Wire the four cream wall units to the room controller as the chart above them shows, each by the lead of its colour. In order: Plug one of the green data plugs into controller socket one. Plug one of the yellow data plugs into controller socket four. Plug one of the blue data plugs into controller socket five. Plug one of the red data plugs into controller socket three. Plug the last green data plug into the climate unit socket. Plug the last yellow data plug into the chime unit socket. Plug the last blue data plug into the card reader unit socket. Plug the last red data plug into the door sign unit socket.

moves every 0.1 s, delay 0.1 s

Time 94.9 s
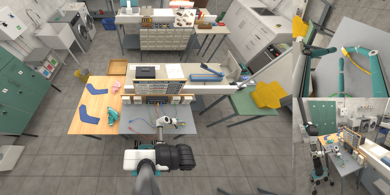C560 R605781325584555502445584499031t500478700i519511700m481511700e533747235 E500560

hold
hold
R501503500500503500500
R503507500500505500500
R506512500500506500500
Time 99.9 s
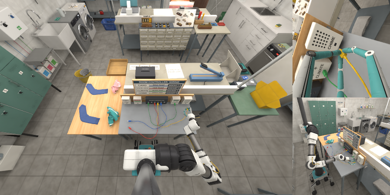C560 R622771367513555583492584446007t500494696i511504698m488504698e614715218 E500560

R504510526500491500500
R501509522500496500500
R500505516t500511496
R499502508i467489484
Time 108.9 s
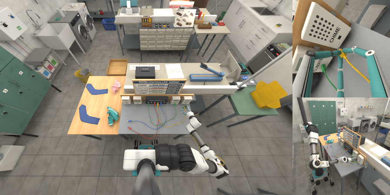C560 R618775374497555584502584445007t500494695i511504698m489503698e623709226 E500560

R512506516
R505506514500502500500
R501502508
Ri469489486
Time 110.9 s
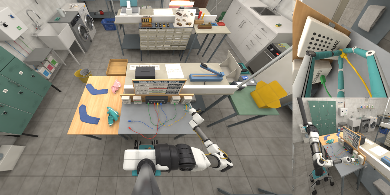C560 R624776383496558582501582442007t500495695i511505698m489505698e628703238 E500560

Rt500509497
Ri468490485
Rm533490485
Rt500506498i476491490m525491490
R499499500t500502499i491497497m509497497
R499499499t500499500i501500500m499500500
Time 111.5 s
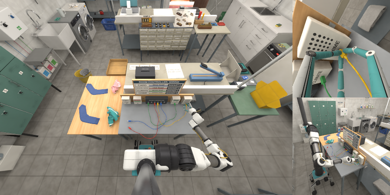C560 R624776383496558582501582442007t500495695i511505698m488505698e628703238 E500560

R499499498t500499500i501501500m499501500
R498499497501500500500t500499500
R497500492506501500500
R497501486511503499500
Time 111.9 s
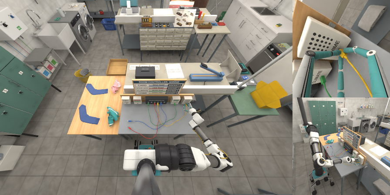C560 R623776382496556583501583444012t500493696i514506698m486506699e627705236 E500560

R497504481514504499500
R498505480514504499500
R499505486510503499500i498500500
Rt500497501i499500500
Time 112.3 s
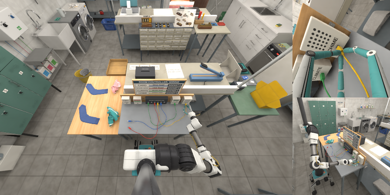C560 R623777377500543590500590457011t500493696i513506698m487506699e612720225 E500560

Rt500494503i501501501m500501501
Rt500494504i500501501m501501501
Rt500499503i497499501m503499501
Rt500503501m504498500
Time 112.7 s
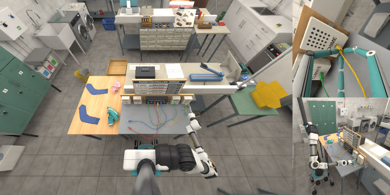C560 R623777377501541591500591459015t500487699i513507699m487507699e610722224 E500560

Ri496498500m504498500
Rt500507497i493496497m508495497
Rt500501500i499499500m502499500
hold
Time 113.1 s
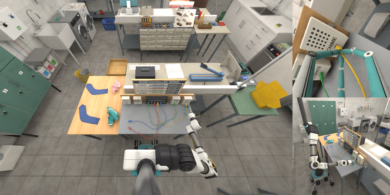C560 R623777377501541591500591459004t500492699i508504699m492505699e610722224 E500560

R499498503m501499500
R499497507t500505498i493496497m508495497
R499497511t500507497i490495496m510494496
R499497512t500506498i489493496m511494496
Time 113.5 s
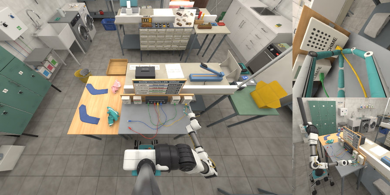C560 R624777378501541591500591459004t500494698i508505699m493505699e611722225 E500560

R499496514t500506498i488492495m512493495
R499496515t500504499
R499495515t500500501i491495497m509493497
R499495515
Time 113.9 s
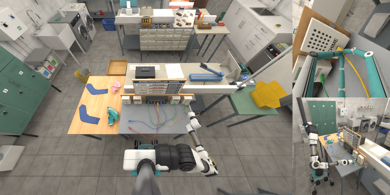C560 R624776381501542591499591458002t500499696i508506699m492507699e612721229 E500560

hold
hold
hold
R498496516
R498496517
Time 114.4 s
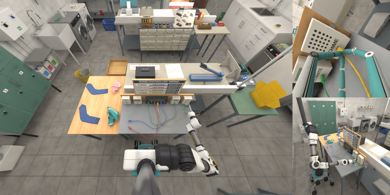C560 R624776381501543590499590457003t500500696i509507699m492508699e613721229 E500560

hold
R499496517
hold
hold
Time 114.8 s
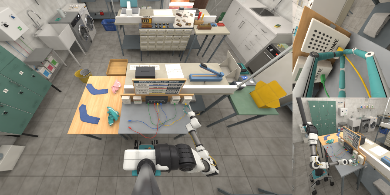C560 R624776381501543590499590457004t500501696i509508699m492509699e613720230 E500560

hold
R498499511
R498501506
R498502502t500492502i495494498m505493498
R498501499t500484503i503500499m496499499
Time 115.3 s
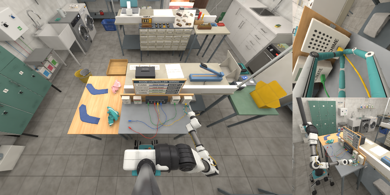C560 R624776381501543590499590457003t500501696i509507699m492508699e613720229 E500560

R498499497t500480503i509505500m490503500
R498497495t500485502i510506501m489505501
Ri507504501
Rm498501500
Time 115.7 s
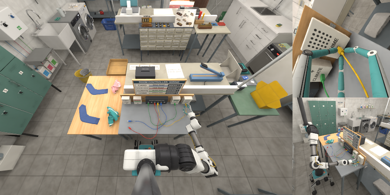C560 R623776378501542591499591458029t500479699i518510699m482510700e611721224 E500560

R499498499
hold
hold
R499500498t500505500i496498500m504498500
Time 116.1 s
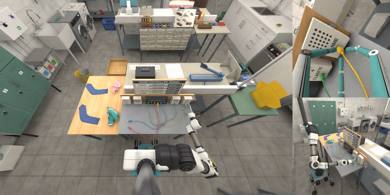C560 R623776377501541591500591459031t500478699i519511699m481510699e611721224 E500560

R499501497
R500502496t500501500i499500500m501500500
R500501496t500506498i492495497m508495497
R499501497t500501500i499499500m501499500
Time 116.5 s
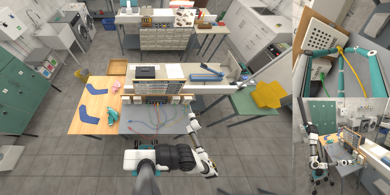C560 R624777377501541591500591459024t500482699i516509699m485509699e611721224 E500560

R499500498t500505499i494496499m506497499
Rt500498501i503502502m497502502
Rt500501501i500500501m500500501
Rt500503501i498499501m502499501
Rm504498500
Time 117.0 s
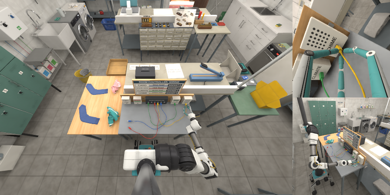C560 R624777376501541591500591459017t500485699i513507699m487507699e610721224 E500560

Rt500501500i499499500m501499500
Rt500507498i491495497m509495497
Rt500502500i498499500m502499500
Rt500506498i493496497m508495497
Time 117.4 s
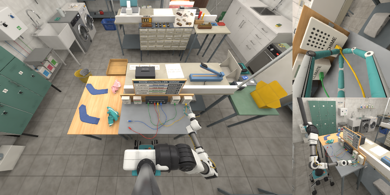C560 R624777376501541591500591459006t500490699i508504699m492505699e610721224 E500560

Rt500499501i501501501m499500501
R499499501
R499498504
R499497509t500501500i499500500m502499500
